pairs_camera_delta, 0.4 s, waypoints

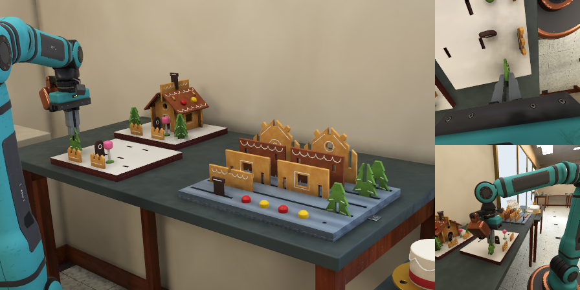R -426 -42 1678, 4 96 26, -64 23 -73, 7. Camera 474, -4 -96 -27

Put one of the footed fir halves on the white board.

position x=+1 y=+6 z=+2 rotation rx=+0.1 ry=+0.0 rz=+0.0 grip=+1
